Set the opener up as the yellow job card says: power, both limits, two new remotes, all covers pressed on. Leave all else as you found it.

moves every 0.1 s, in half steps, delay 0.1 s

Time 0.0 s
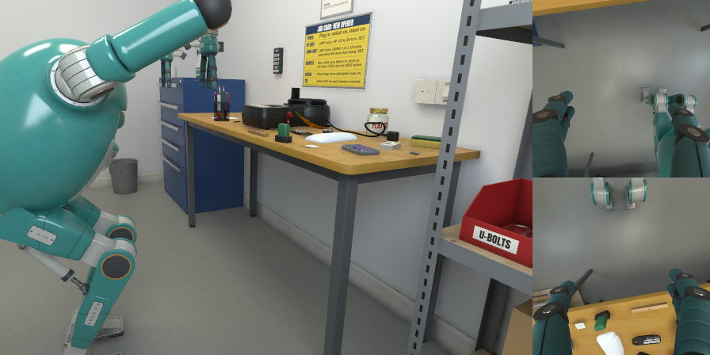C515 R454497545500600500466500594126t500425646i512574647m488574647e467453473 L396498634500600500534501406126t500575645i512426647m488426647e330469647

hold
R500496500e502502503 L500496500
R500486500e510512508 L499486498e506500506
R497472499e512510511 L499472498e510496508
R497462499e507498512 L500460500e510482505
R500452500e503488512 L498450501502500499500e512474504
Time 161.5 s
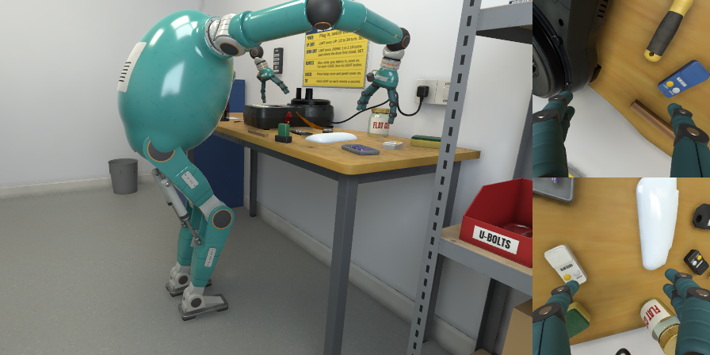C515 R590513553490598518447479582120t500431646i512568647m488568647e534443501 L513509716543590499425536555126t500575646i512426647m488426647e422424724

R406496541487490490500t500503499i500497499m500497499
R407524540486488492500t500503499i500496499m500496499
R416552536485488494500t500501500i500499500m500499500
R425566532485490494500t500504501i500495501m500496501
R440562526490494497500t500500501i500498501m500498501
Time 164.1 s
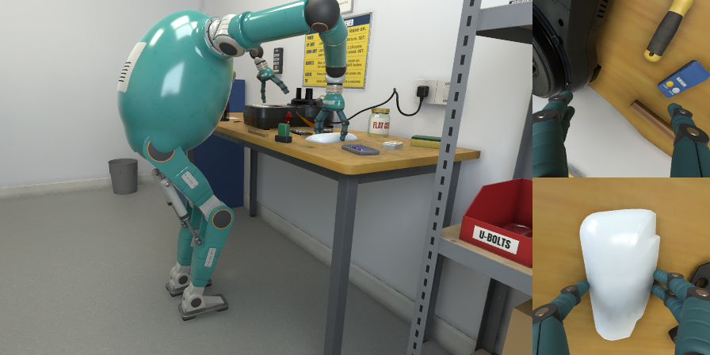C515 R561538566499600500436500577086t500447645i512551646m488549646e536449502 L513510716543590499425536555126t500575646i512426647m488426647e422424724

Rt500497501i500496501m500498501
Rt500500501i500494501m500497501
Rm500497500
Rt500506500i500492500m500494500
Rt500506500
Rt500506500i500492500m500495500
Rt500507500i500492500m500495500
R500502500500502500500
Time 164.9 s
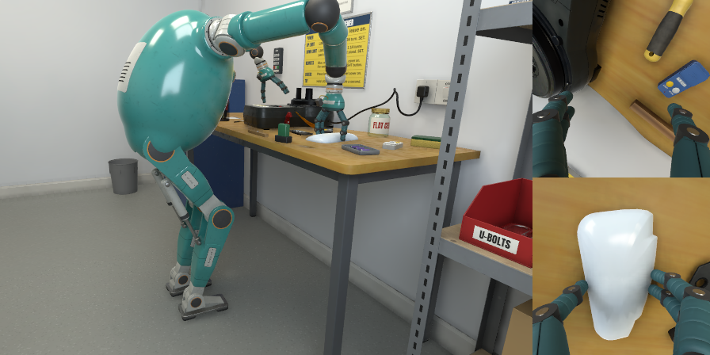C515 R561538566499600500436500577085t500445646i512548647m488546647e536449502 L513510716543590499425536555126t500575646i512426647m488426647e422424724

R497502498500510500500
R493502496500518500500
R486502492500532500500
R483500490500544500500
R477500487500558500500
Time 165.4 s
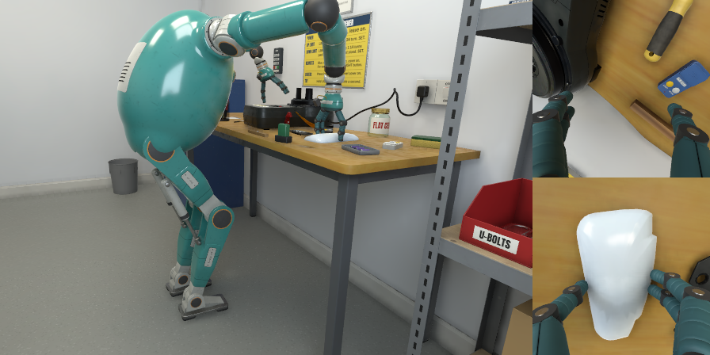C515 R559538565500600500448500585084t500445646i512547647m488545647e535448501 L513510716543590499425536555126t500575646i512426647m488426647e422424724

R473502487500568500500t500508500i500492499m500495499
R471502486500572500500
R471502486500572500500
R471502486500568500500
R471504486500564500500m500496500
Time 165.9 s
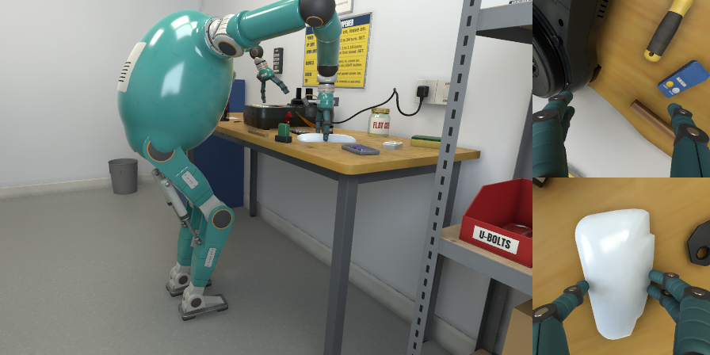C515 R551538561500600500512500599080t500447645i512545646m488543646e531445497 L513510716543590499425536555126t500575646i512426647m488426647e422424724

R475504488500564500500
R475504488502564501500i500495500
R476504486502564501500t500504501i500496500m500497500
R477504487500562500500
R477504496500552500500t500502501i500497500m500498500
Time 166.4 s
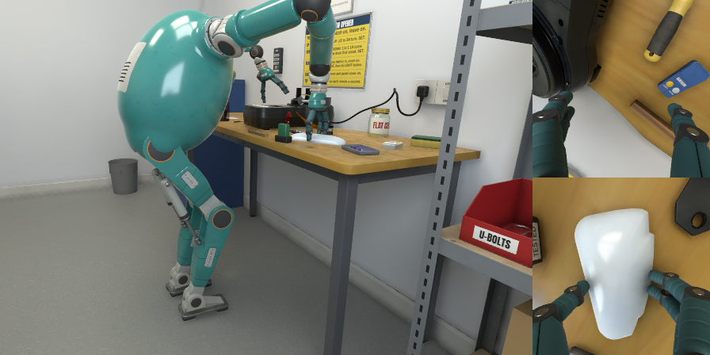C515 R545537558500600500561499579080t500447645i512545646m488543646e528443495 L513510716543590499425536555126t500575646i512426647m488426647e422424724

R475504504502538501500t500502500
R478504506502528501500i500498500
R485504506500520500500t500502500m500499500
Rt500501500i500499500
Rt500499500i500501500m500501500
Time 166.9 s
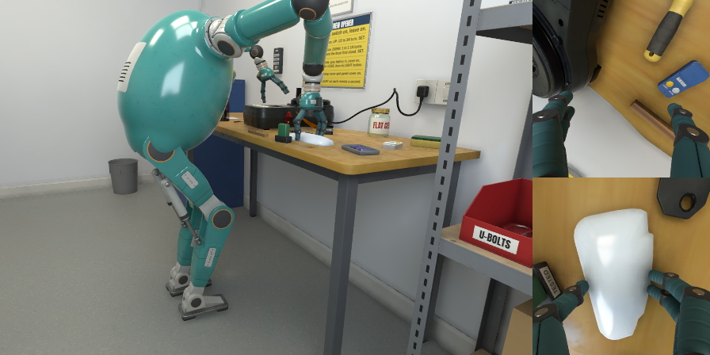C515 R540537559500600500584499554081t500446645i512545646m488544646e527443494 L513510716543590499425536555126t500575646i512426647m488426647e422424724

Rt500498500i500502500m500502500
Rt500496500i500504500m500504500
Rt500495500i500505500m500505500
Ri500509500m500510500
Rt500499500m500508500
Rt500503500i500504500m500505500
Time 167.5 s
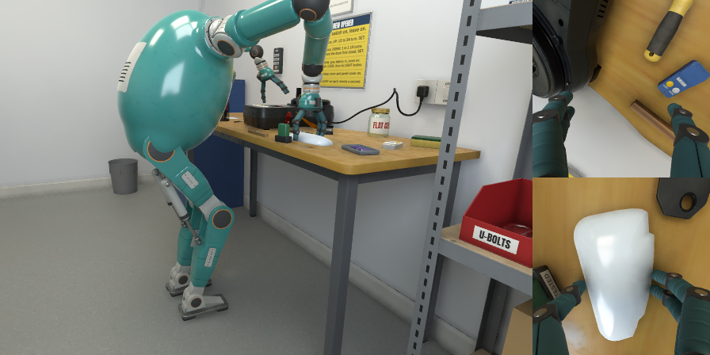C515 R540538559500600500585500553092t500441645i512550646m488549646e528443494 L513510716543590499425536555126t500575646i512426647m488426647e422424724

Rt500504500
hold
hold
hold
R500472500 L497498496490486501500t500496500i500504500m500504500
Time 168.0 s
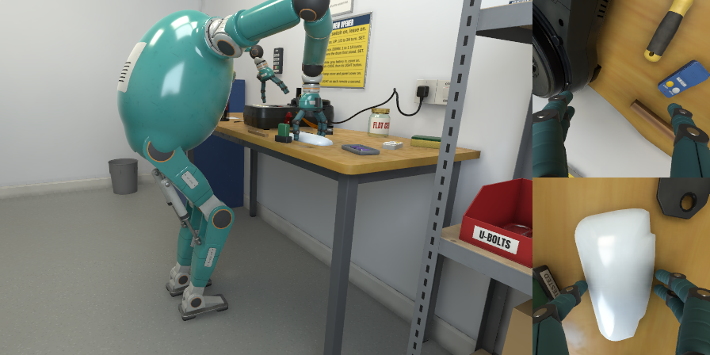C515 R540538559500600500584500553093t500444645i512555646m488554646e528443494 L513509716543590499425536555126t500575646i512426647m488426647e422424724

R499444502501506503500t500504500i500494500m500495500 L494496494482470504500t500488500i500512500m500512500
R500424509505528507500t500512499i500486497m500487497 L490492492475454504500m500512500
R497420521510552515500t500511498i500486495m500487495 L488492489468444505500t500490499i500511499m500511499
R493438546512564520500t500509497i500486489m500487490 L486490488464440507500t500493499i500511499m500511499
R489460574510566524500t500505496i500494493m500494493 L485490489463440509500t500494500i500511500m500511500
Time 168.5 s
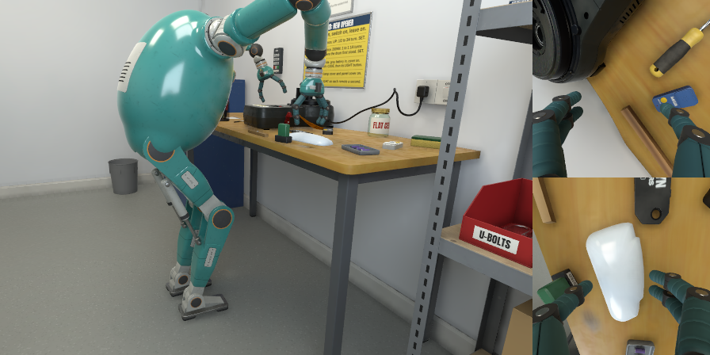C515 R539523561495600505594503535073t500453644i512543644m488543644e523437492 L512508714541591495411541521107t500563646i512438647m488439647e421423724

R488476592507564524500t500504495i500496493m500495493e553526541 L488492489465440510500t500495500i500512500m500512500
R487484601504562525500t500506492i500498496m500497495 L490492490466438511500t500494500i500513497m500513497
R485486604503562527500 L488490489468438512500t500493500i500512494m500512493
R482486602501562531500t500504495 L488488489468440512500t500492500i500513488m500511490
R482486602499562531500 L486490488468440512500t500491499i500505493m500505493
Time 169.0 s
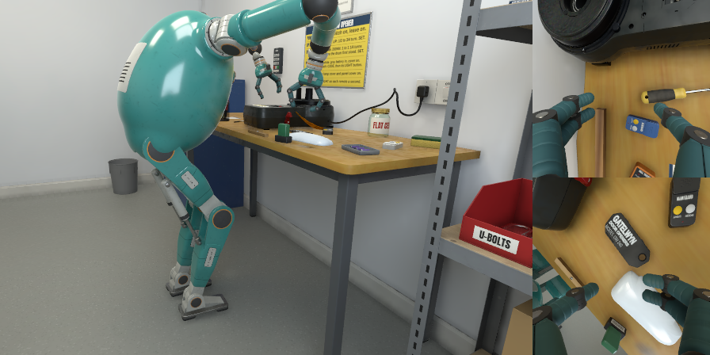C515 R535515589477595519592528472054t500463635i512534633m488534633e539445506 L508505711537592487417526451076t500552646i512459642m488460642e418421724

R485488601497558530500t500501503i500498500m500498500 L486492488467438514500t500491495i500504493m500504493
R487490584498540520500t500499501i500501500m500500501 L488492489469438515500t500490492
R489492565500520509500t500500499i500499500m500499500 L488490489468438516500t500492492i500502497m500502497
R494494536501506503500i500501500m500501500 L488490489468438516500t500495493
Rt500501497 L487492490470440517500t500497494
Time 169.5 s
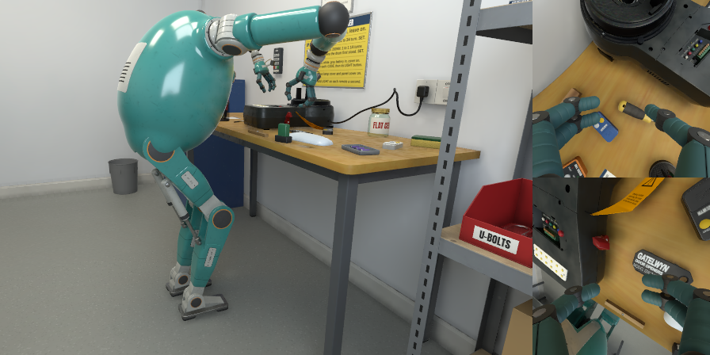C515 R531512611468591527569542441052t500464634i512534633m488533633e548450521 L504502707533592480458495409055t500538638i512466634m488466633e416420723

L486490488470440520500t500498499i500501500m500501500
L488490489472438521500t500498502i500503499m500503499
L488490489472438521500t500500499i500499500m500499500
L488492489472440521500t500500497i500499500m500499500e491496500
L488492489472440521500t500500497
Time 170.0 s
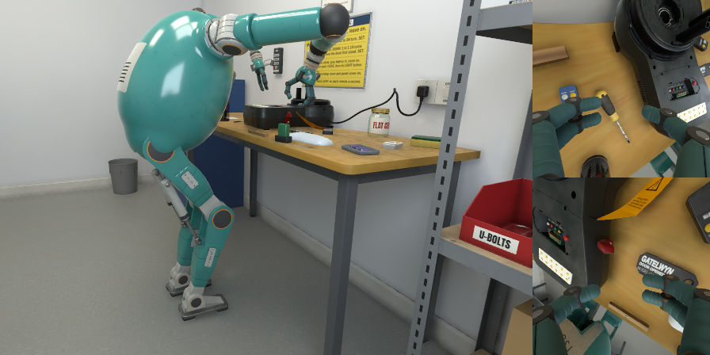C515 R531512612468591528569542441052t500465632i512534633m488534633e548450521 L501500704530592473518467407051t500535634i512467633m488467633e414417722

L488490489474442522500
L484488487480456519500
L485488485489472512500
L490494490494486506500
hold
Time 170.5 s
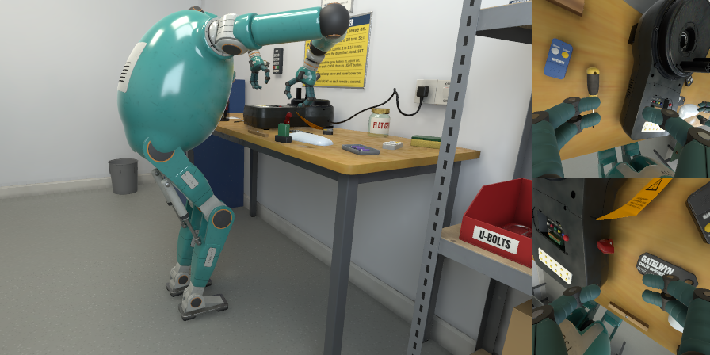C515 R531512612468591528569542441052t500465632i512534633m488534633e548450521 L497497701527591468556458429052t500535632i512466633m488466633e412416721

hold
L500500500500500500500
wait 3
B500499500
B499496500
R500500500 B498493500
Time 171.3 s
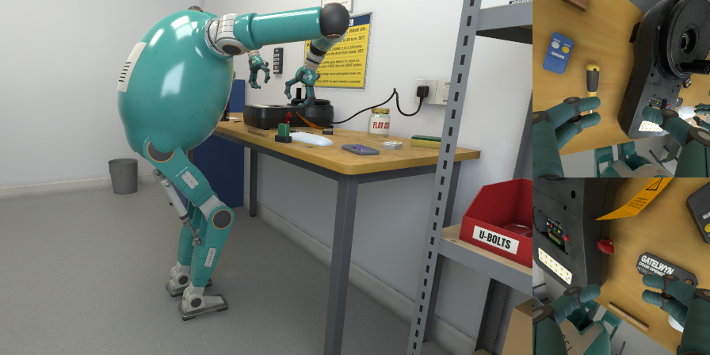C515 R531512611468591528569542441052t500465632i512534633m488534633e548450520 L497497700527591468558458431052t500535632i512466633m488466633e412416720

B497490500
B496488500
B495485500
B494483500
B494480500
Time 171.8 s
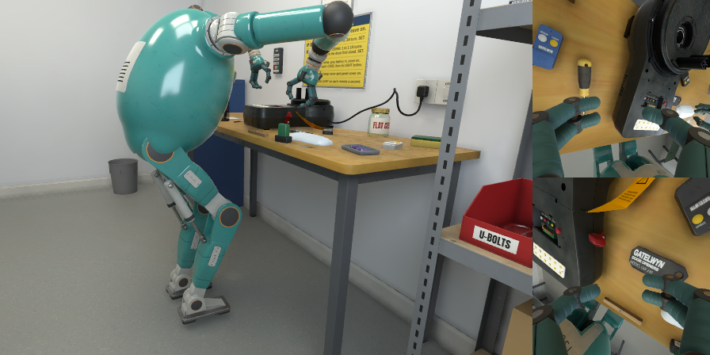C515 R532512605468591528569542441052t500465632i512534633m488534633e549450515 L498497693527591468558458431052t500535632i512466633m488466633e413416715

B494478500
B493476500
B492473500
B491471500
B490470500
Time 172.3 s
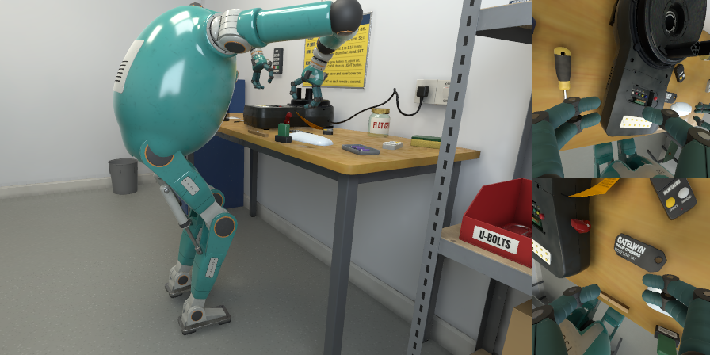C515 R535512592468591528569542441052t500465632i512534633m488534633e552450502 L501497680527591468558458431052t500535632i512466633m488466633e416416702

B490468500
B490466500
B489465500
B489464500
B488463500
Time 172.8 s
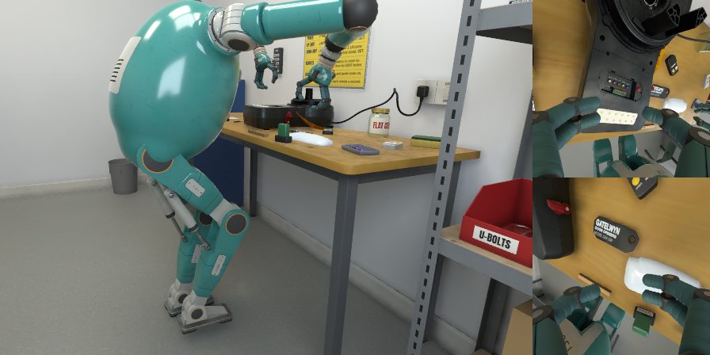C515 R539512570468591528569542441052t500465632i512534633m488534633e556450480 L505497659527591468558458430052t500535632i512466633m488466633e420416680

B488462500
B488462500
B488461500
B488460500
B488460500
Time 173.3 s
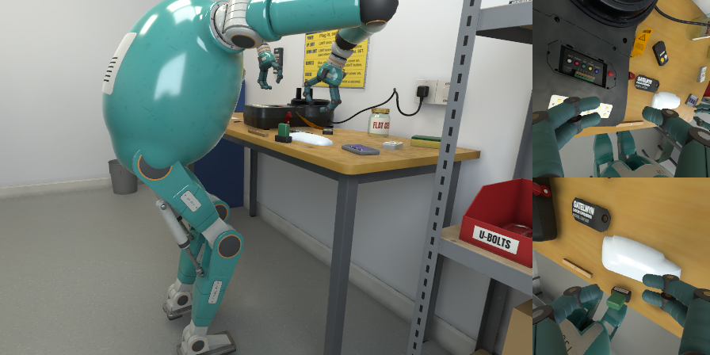C515 R544512549468591528569542441052t500465632i512534633m488534633e561450458 L510497637527591468558458431052t500535632i512466633m488466633e425416658

B488461500
B488461500
B488461500
B488462500
B488463500
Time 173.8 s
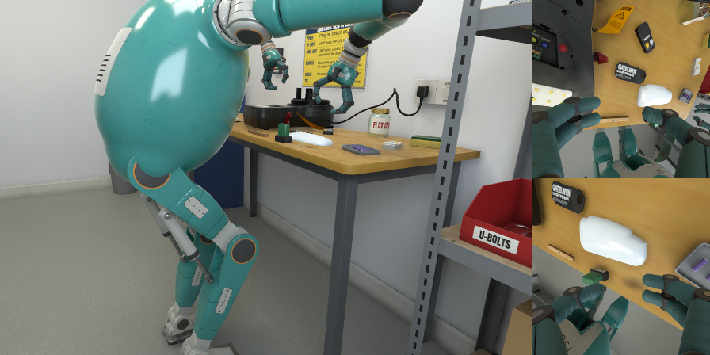C515 R549512527468591528569542441052t500465632i512534633m488534633e566450436 L515497615527591468558458430052t500535632i512466633m488466633e430416636

B489464500
B489465500
L502500501 B490466500
B490468500
B491470500
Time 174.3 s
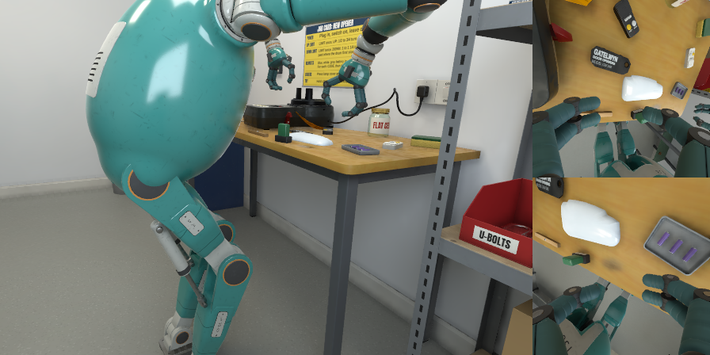C515 R553512509468591528569542441052t500465632i512534633m488534633e569450420 L519497598527591468558458430052t500535632i512466633m488466633e433416620

B491472500
B492474500
B493475500
B493477500
B494480500
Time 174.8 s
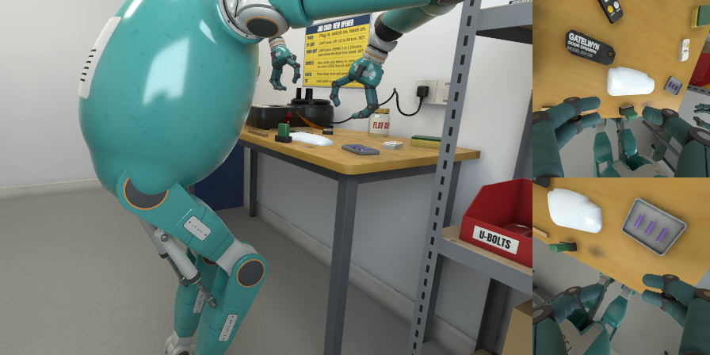C515 R556512493468591528569542441052t500465632i512534633m488534633e573450402 L522497581527591468558458430052t500535632i512466633m488466633e437416602

B495483500
B495486500
B496489500
B497491500
B498493500
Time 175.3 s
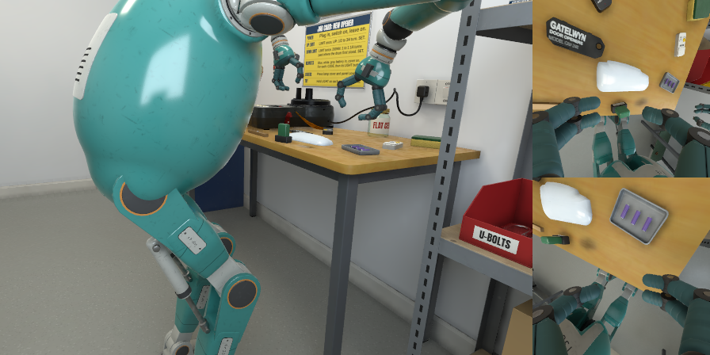C515 R557512485468591528569542441052t500465632i512534633m488534633e574450395 L524497574527591468558458430052t500535632i512466633m488466633e439416595

B499496500
hold
hold
hold
hold
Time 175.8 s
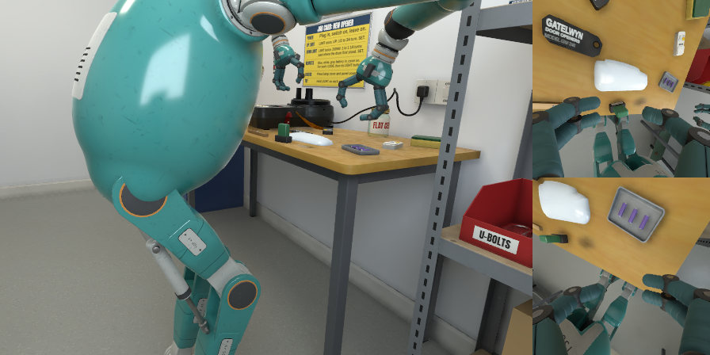C515 R558512484468591528569542441052t500465632i512534633m488534633e575450394 L524497573527591468558458431052t500535632i512466633m488466633e439416594

hold
R497506521 L501520498
R494512544 L503544499e517514507
R492520569 L503568499e525524512
R489524585 L504584497500502500500e533532514
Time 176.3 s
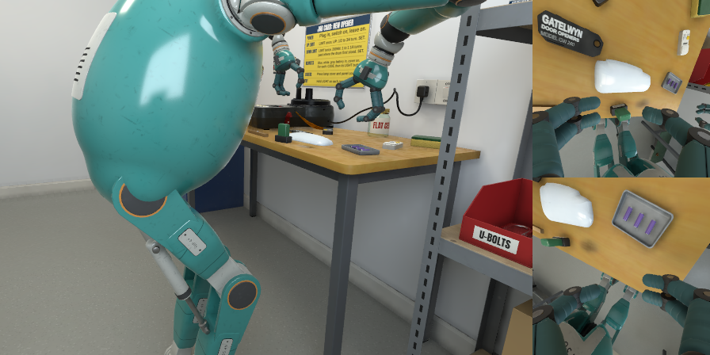C515 R557514491468591528569542441052t500465632i512534633m488534633e577452398 L524503573527591468558458430052t500535632i512466633m488466633e441417594

R487526593 L505590496e539534512
R486528595500502500500 L504590497e539540512
R485526592 L504572497e529532509
R485526592 L503552499e522524505
R486526591 L503526499
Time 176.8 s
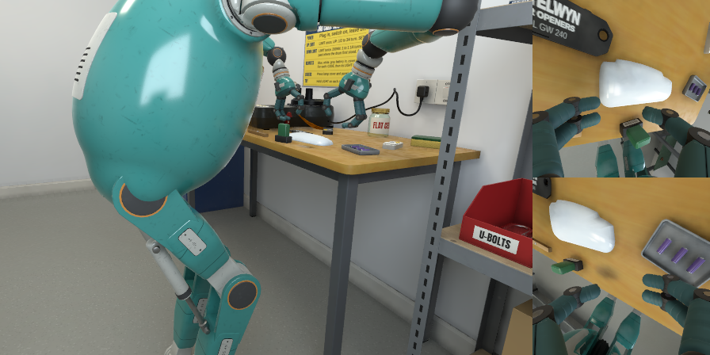C515 R553522519468591527568542441052t500465632i512534633m488534633e582461429 L525526572527591468558458430052t500535632i512466633m488466633e451427598

R487526589 L500508500
R489520574
R491514552
R496508528
hold
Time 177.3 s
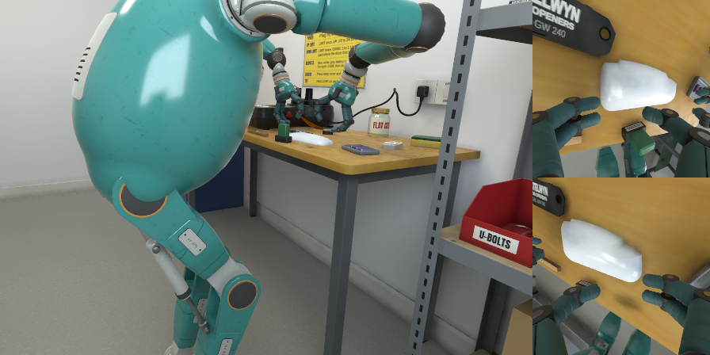C515 R550526535468591527568542441052t500465632i512534633m488534633e579465445 L525527572527591468558458430052t500535632i512466633m488466633e452428598

hold
hold
R498520503 L504520497498502499500
R496542507e495516509 L506540494
R497550505501500498500 L506548494
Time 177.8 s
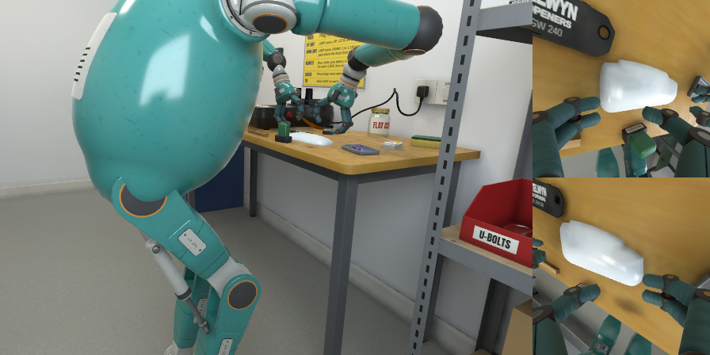C515 R549530536468591528568542440052t500465632i512534633m488534633e579466446 L526530571527591467557457430052t500535632i512466633m488466633e453428598

R497544505 L506544494
R497534501 L502534497
R498522499 L500520500
L500508500
hold
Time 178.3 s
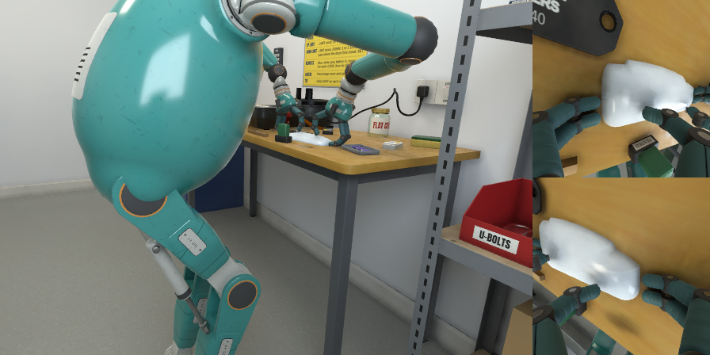C515 R549538537469591528569542441051t500465632i512534633m488533633e577471447 L527539570527591467557457430052t500535632i512467633m488467633e459433598

L500504500
Rm500501501 Lm500499501
Ri500501501 Li500499501
R495504504 L502502497
R494504506 L504502493
R493502508m500502501 L504502493i500499501m500498501
R493502508 L504502493
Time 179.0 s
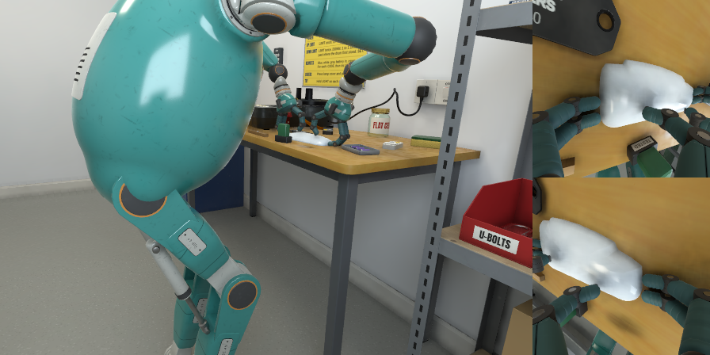C515 R549538538469591528569542441051t500465632i512534633m488533633e577471448 L527539570527591468557458430052t500535632i512466633m488467633e460433597

R493504508i500501501m500502501 L505502491i500499501
R495504509 L506502490
R495504509 L505504491497500501500m500500502
Rm500500502
Rm500499502 Li500503501
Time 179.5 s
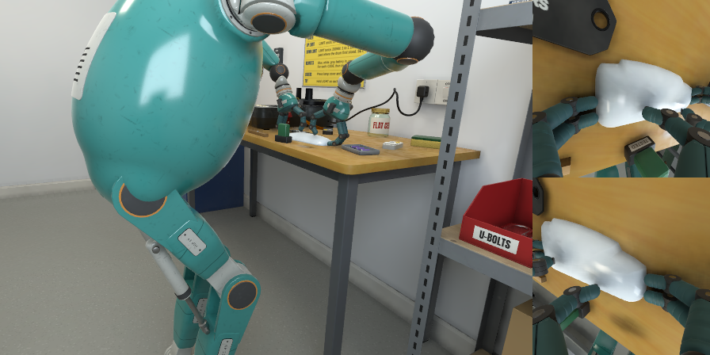C515 R548538539470591527569541440054t500465632i512536633m488536633e577471450 L528538569526591468558458430055t500535632i512463633m488463633e461432597

Ri500498501m500498502 Lm500503501
Ri500497501 Li500504501
Rm500497501 Lm500504501
Rm500496501 Li500505501
Ri500496500 Li500505500m500504501
Rm500496501 L504504493m500504501
R494502506i500496500m500496501 L504500493i500505500m500505501
R494496506i500496500m500495501 L504494493m500505500
R494490506i500495500 L504490493i500506500e487506507
R494486506 L504486493i500507499m500506499e487506507
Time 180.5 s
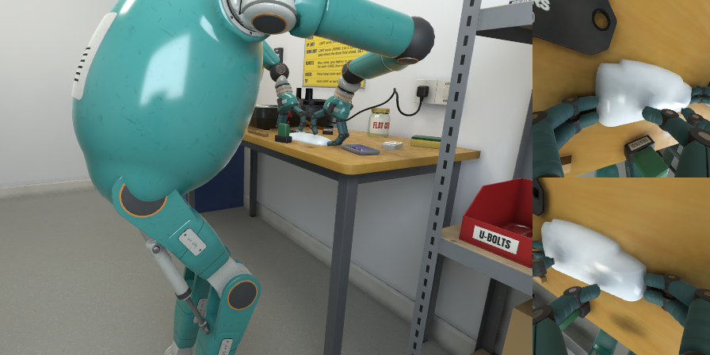C515 R548537539469591527569541440054t500465632i512536634m488537635e577471450 L528538569526591467558458430054t500535632i512464634m488464635e460432597

R493484505i500494499m500493499 L503484495e488502505
R493484505 L504484493m500507498e493494501
R494490506i500493498m500492498 L504490493i500508498
Ri500492498 Lm500507498
Rm500491497 Li500508498m500507498
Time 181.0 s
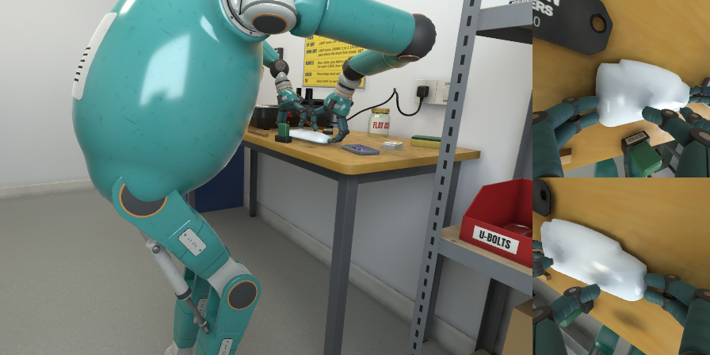C515 R548535538469591527569541440054t500465632i512536634m488537635e577469449 L528535569526591467558458430054t500535632i512464634m488464634e458432598

Ri500492498 Li500508498m500507498
R492492507m500491497 L504494493
R491470509i500492498 L505474496499502497500i500508498m500508498
R486446513503502502500i500492498m500491497 L504450500499504497500i500508498
R474436534503506502500 L495438520498506499500i500509498
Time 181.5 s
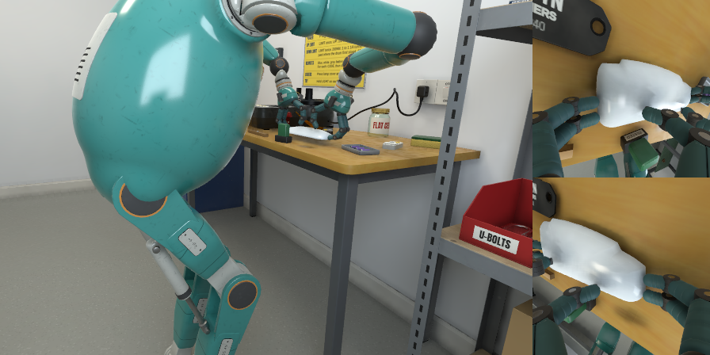C515 R548530539470591528568541439053t500465632i512535633m488535633e578467449 L528530570526591467557458429053t500535632i512465633m488465633e455430598

R461438554502508501500i500492498e487464548 L483438543498508499500
R452442569502508501500m500491498e478464563 L477442558498510499500
R450446573503508504500m500491498e473472565 L474448563498510499500
R448454576503508504500 L473456565498510499500m500508498
R446460580503508502500i500492499 L472462567498510499500
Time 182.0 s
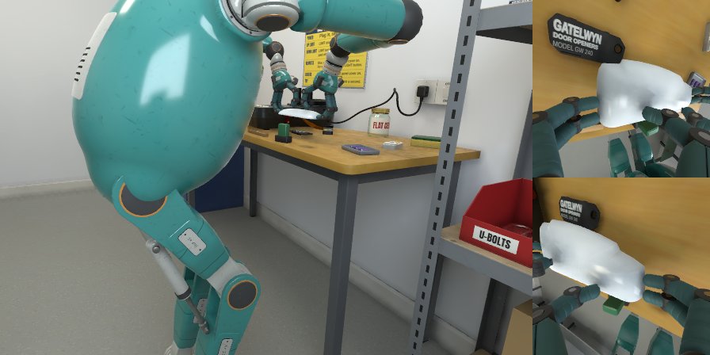C515 R538516554472591530562541434052t500465632i512534633m488535633e572459464 L520516587523591466551458425053t500535632i512465633m488465633e440429600

R444466583504508500500m500491498 L470466570498512499500i500509498
R447468583503508502500 L470470570497512498500
R444470583503508502500m500490498 L470472570497510498500
R444470583503508502500e436480574 L470474570498510499500i500510497m500508498
R444470583504508500500 L468474569498510499500
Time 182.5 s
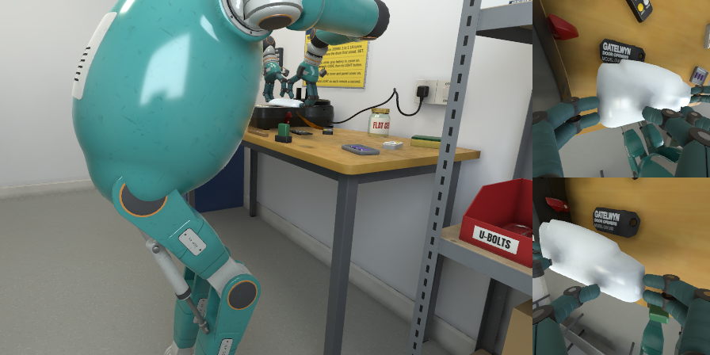C515 R526509574474591532557541429052t500465632i512534633m488535633e558454483 L511509608520591463544458421053t500535632i512465633m488465633e434431601

R447472583504508500500 L470474566498510499500
R452474574 L473476556m500508499
R461478561i500492499 L478480543i500510498
R474486538503500502500m500489498 L491488520
Lm500509499
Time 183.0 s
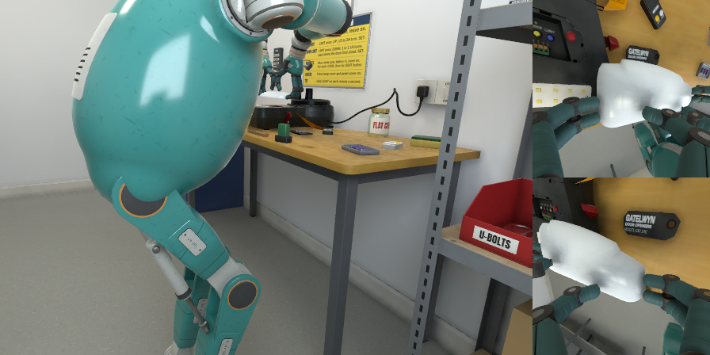C515 R517504590476591533554541426053t500465632i512534633m488535633e541452496 L503504624519591463542458419053t500535632i512465633m488466633e435432602

hold
hold
Ri500491499
hold
B500501500
Rm500488497 Li500511498 B500502500
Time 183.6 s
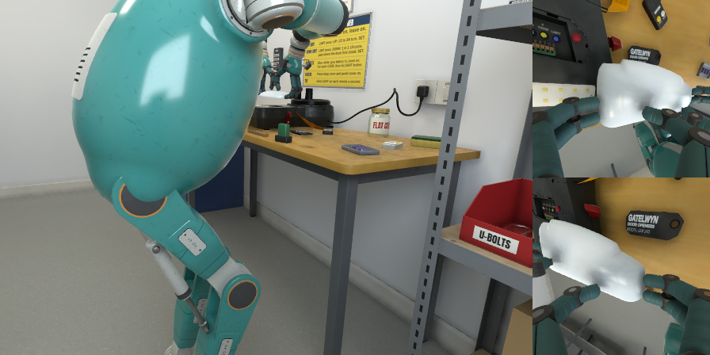C515 R517504590476591533554541426052t500465632i512534633m488535633e541452496 L503504624519591463542459419053t500535632i512465633m488465633e435432602

B500503500
B500504500
Li500511498 B500505500
B500506500
B500507500
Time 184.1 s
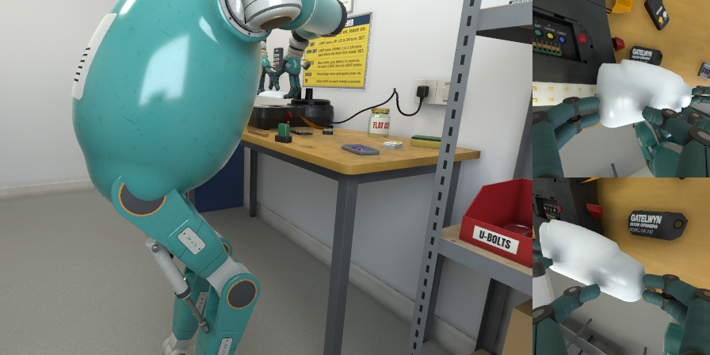C515 R516504591476591533554541426052t500465632i512534633m488535633e540452498 L502504626519591463542459419053t500535632i512465633m488466633e434432603

Rm500488497 B500508500
B500509501
Lm500510499 B500510501
B500510500
B501510500
